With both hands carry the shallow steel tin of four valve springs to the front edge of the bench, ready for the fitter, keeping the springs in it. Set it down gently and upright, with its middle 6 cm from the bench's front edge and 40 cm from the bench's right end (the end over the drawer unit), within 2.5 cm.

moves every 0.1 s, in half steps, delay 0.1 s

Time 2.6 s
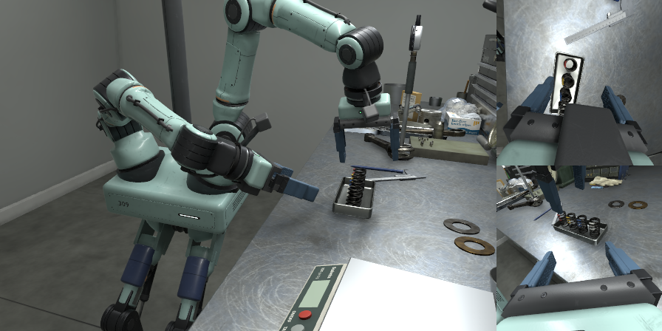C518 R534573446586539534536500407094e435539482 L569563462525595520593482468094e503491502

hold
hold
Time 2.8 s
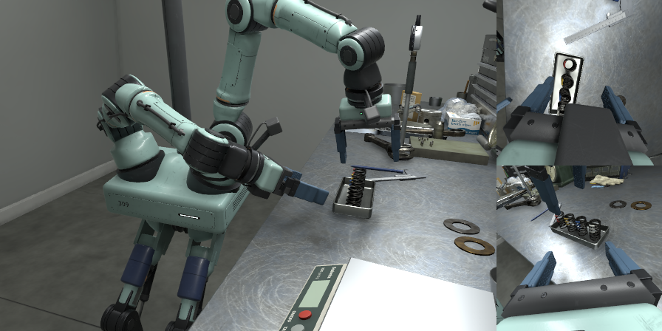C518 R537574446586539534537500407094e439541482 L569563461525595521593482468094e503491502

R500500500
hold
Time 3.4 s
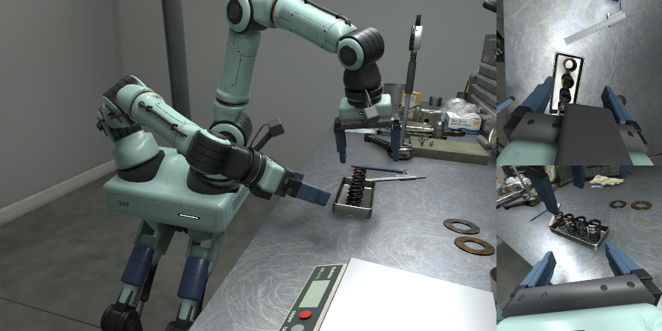C518 R538575447586539533536500407094e439541483 L569563462525595521593483468094e503491502

L494554530515500517500
L496568536517500521500
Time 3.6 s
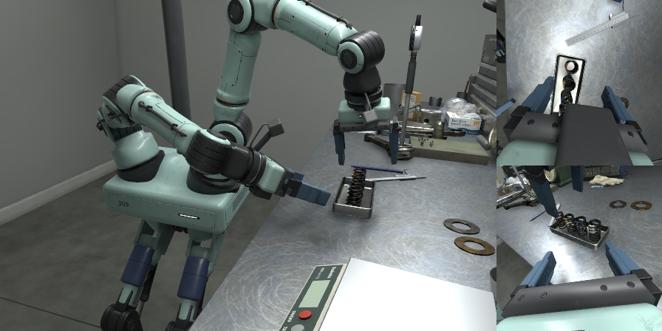C518 R538575447586539533536500407094e439541483 L568565463523595523594485468094e504491502

L498574536515500519500
L500566530511500513500
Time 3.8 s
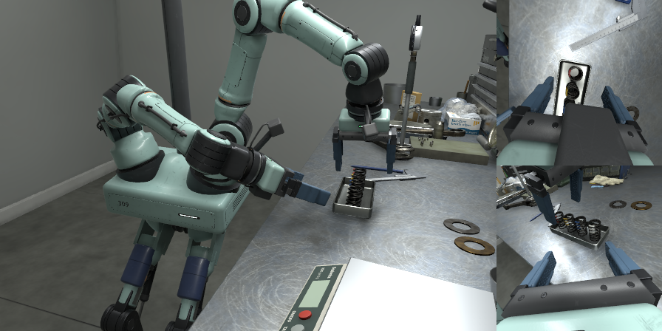C518 R538575447586539533536500407094e439541483 L568570465518595527594491468094e509492501

L500552522
L501534514
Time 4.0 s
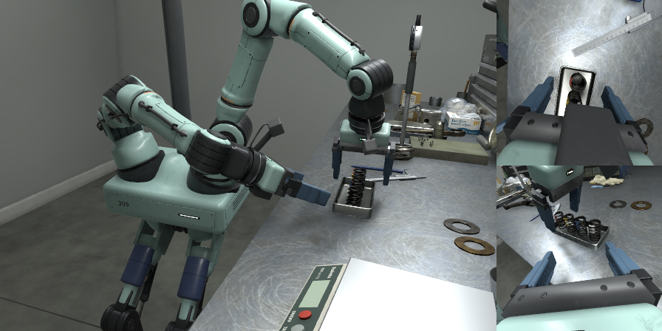C518 R538575447586539533536500407094e439541483 L568578469512594532594499467094e513493500

L501522508
L502512504
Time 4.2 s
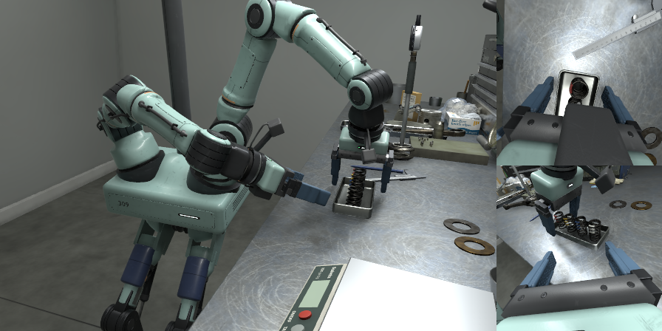C518 R538575446586539533536500407094e439541483 L568581470511594533594500467094e515494500

L502506500500500500470
hold
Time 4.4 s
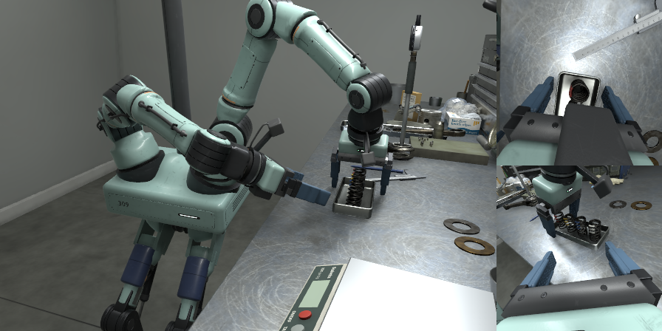C518 R538575447586539533536500407094e439541483 L568583471511594533594500467094e515494500

hold
hold
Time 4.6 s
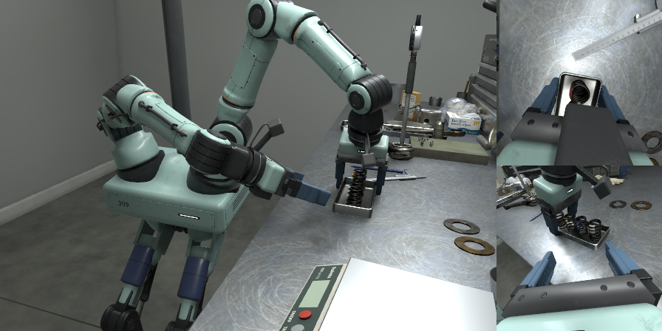C518 R538575447586539533536500407094e439541483 L568583471511594533595500467074e515494500

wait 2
L502500498500506500500
L506500496500514500500
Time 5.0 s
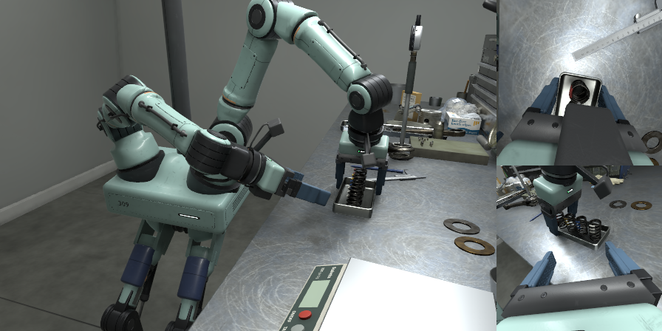C518 R538575447586539533536500407094e439541483 L568583471511594533594500467075e515494500

L512500495500528500500
L519500491500542500500
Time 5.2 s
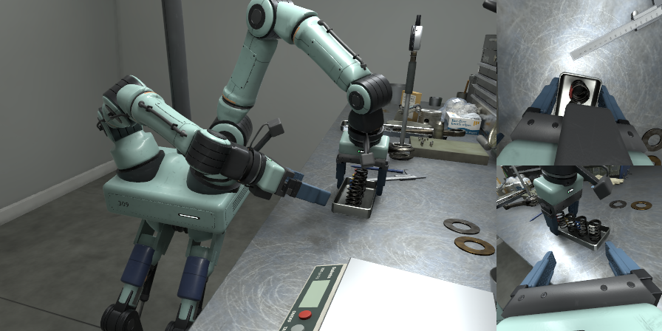C518 R538575447586539533536500407094e439541483 L569583471512594532593500464075e515494500

L523500488500556500500
L527500482500564500500
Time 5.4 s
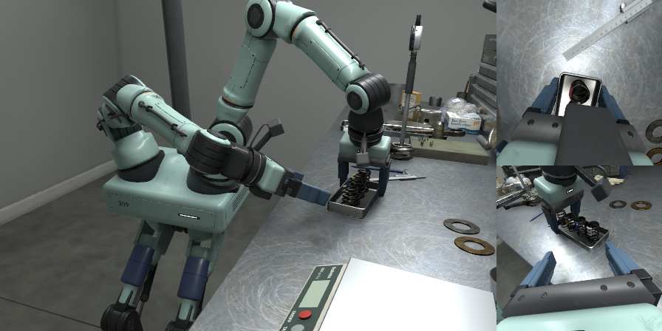C518 R538575447586539533536500407094e439541483 L570583470516594531589500454075e515494500

L526500478500568500500
L524500474500570500500
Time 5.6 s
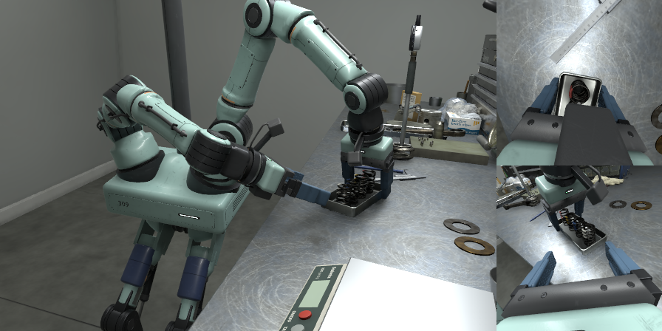C518 R538575447586539533536500407094e439541483 L573583468523594526575500434075e514493501

R506506504 L520500475500564500500e484496499
R513514509 L516500477500554500500
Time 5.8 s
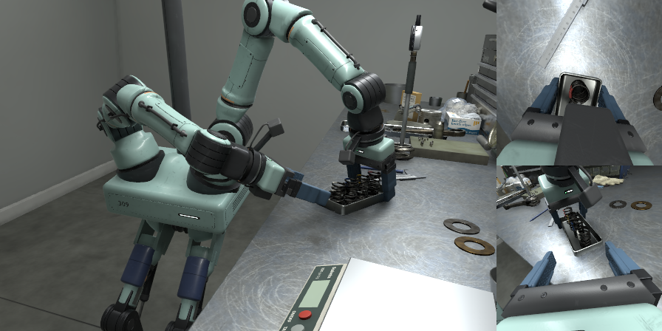C518 R538575447586539533536500407094e439541483 L575583466528594520559500419075e513493501

R531524518 L509500483500540500500
R545530523 L505500486500528500500
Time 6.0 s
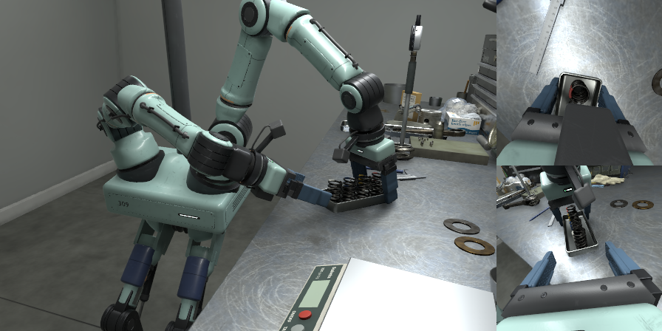C518 R539576447586539534536500407094e439541483 L576583464531594515545500411075e511493501

R548526525
R543518521 L502500498500506500500
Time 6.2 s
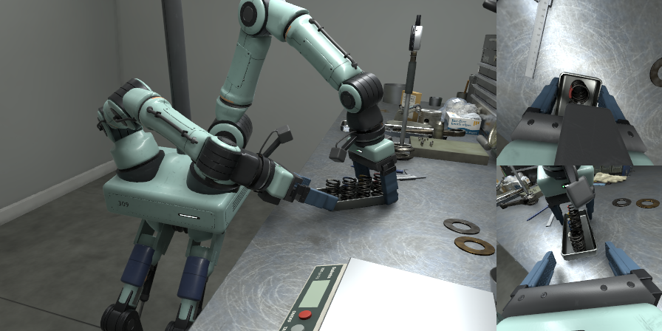C518 R544579450586539534537500407094e441543483 L577583463532594513537500407075e511492501

R529510512 L500500500
R520504507
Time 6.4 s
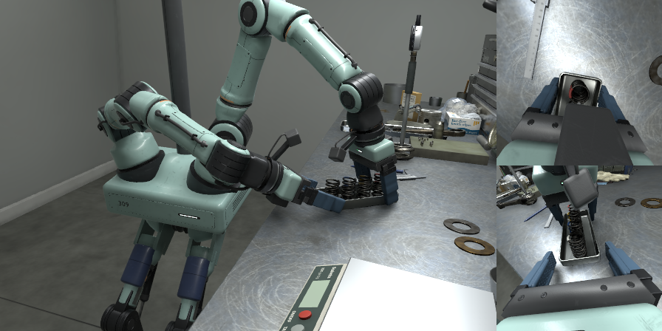C518 R547580451586539534536500407094e444544484 L577583463532594513537500407075e511492501

R510502503
R504502500500500500470
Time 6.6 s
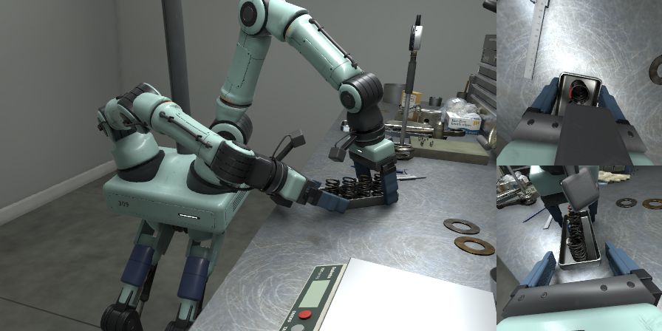C518 R549581452586539534536500407094e446545484 L577583463532594513536500407075e511492501

hold
hold
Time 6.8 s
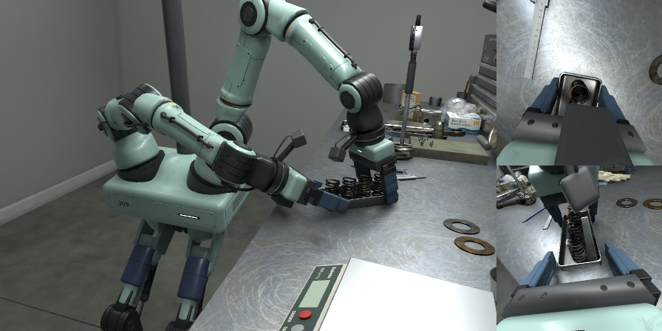C518 R549581452586539534536500407093e446545484 L577583463532594513536500407075e511492501

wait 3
R500492500 L500494500
R500484500 L500484500
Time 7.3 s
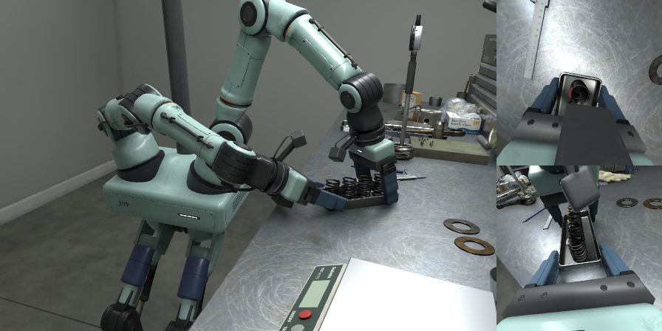C518 R549581452586539534537500407075e446546484 L577583463532594513536500407074e511492501

R500468500 L500470500
R498460500 L500460500
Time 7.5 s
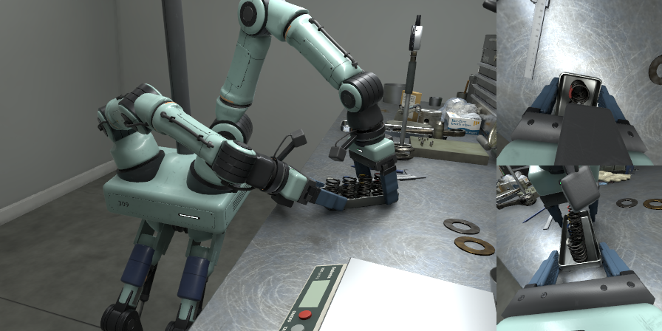C518 R549581452586539534537500407075e446545484 L577583463532594513536500407074e510492501

R500462500 L500460500
R500470500 L500470500
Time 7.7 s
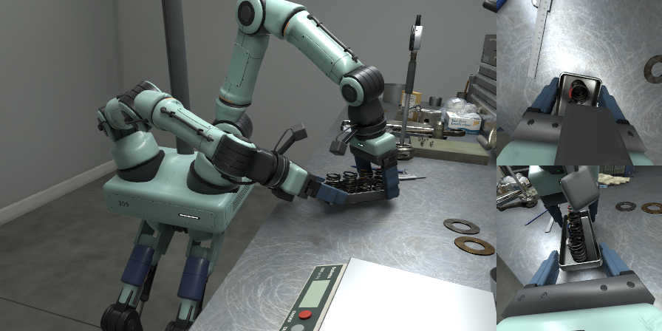C518 R549577452586539534536500407075e446544485 L577579463531594512536500407074e509492502

R500484500
L500492500
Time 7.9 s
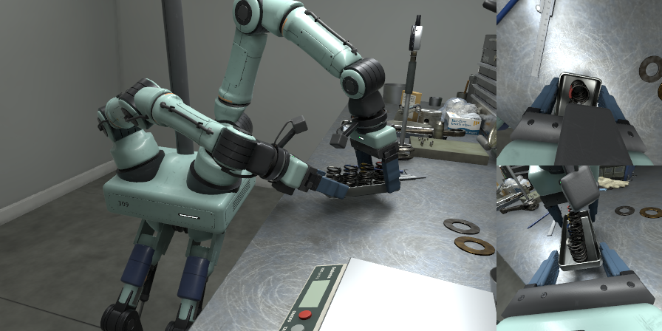C518 R549574452586539534536500407075e447543485 L577576463532594512536500407074e507491502

hold
hold
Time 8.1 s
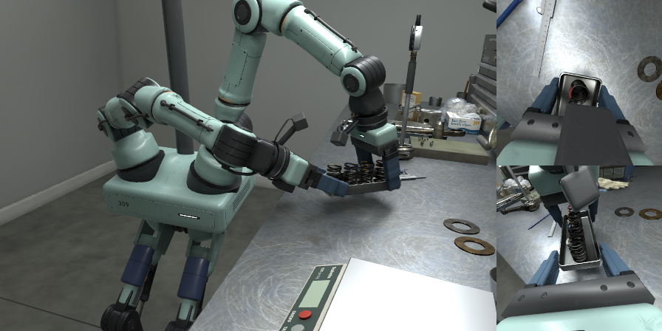C518 R549573452586539534536500407075e447542486 L577575463532594512536500407074e507491502

hold
R494496494 L494496496
R487492487 L489492489
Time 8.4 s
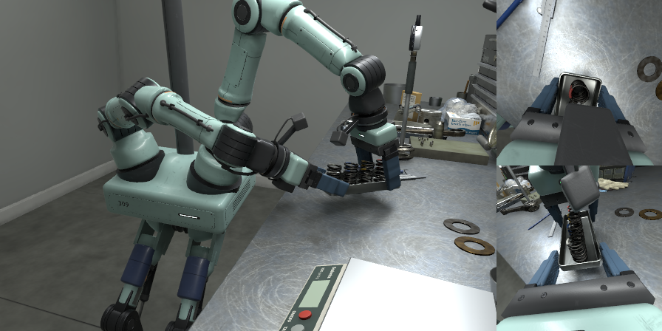C518 R549573452586539534536500407075e446542486 L577575463532594512536500407074e507491502

R476486476500502500500 L476488476500502500500
R464484465500504500500 L466484464500504500500
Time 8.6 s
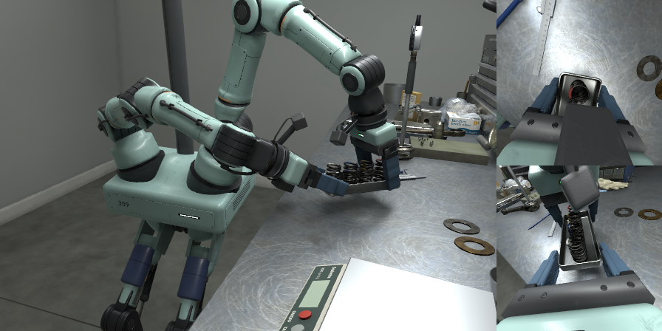C518 R548573451586539534537500407075e446543485 L576575462532594512536500407074e507491502

R449482454500508500500 L453484449500508500500
R440484446500510500500 L444484438500510500500
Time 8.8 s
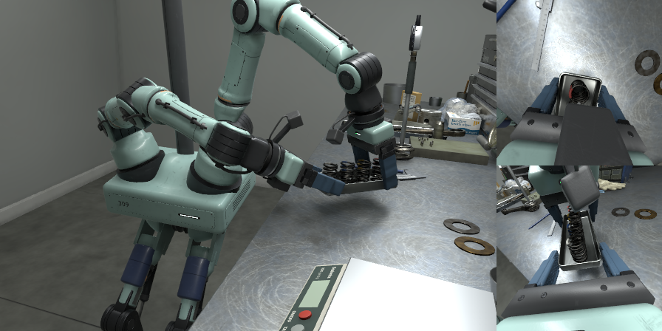C518 R547572450586539533536500407075e445542485 L574574460532594512536500407074e506491502

R432488441500514500500 L437488428500514500500
R430490439500516500500 L435492423500516500500
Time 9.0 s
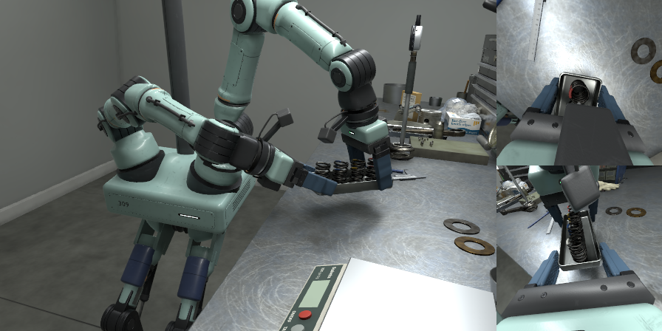C518 R542570445587539531534500406075e441541484 L570572455532594512534500406074e506491502

R428496439500518500500 L433496423500518500500
R428500441500518498500 L433500423500518500500
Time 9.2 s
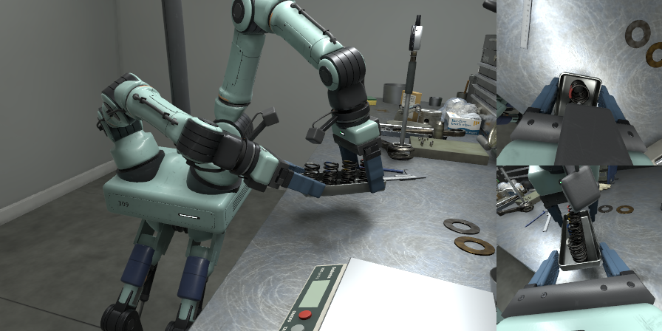C518 R534569439588539526528500404075e437539482 L563571447533594510528500404074e507491502

R430506441500518498500 L433506423500518500500
R430510439500518500500 L435512423498518500500
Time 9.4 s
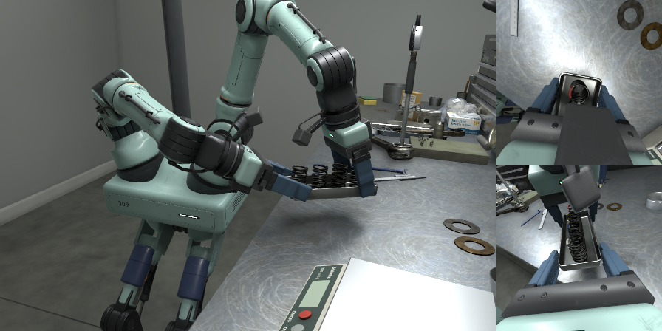C518 R528569433589539521523500403075e432538481 L557571440534594508523500403074e509492500

R432518439500516500500 L435520423498516502500
R434528441500514500500 L437528428498514502500e577544461
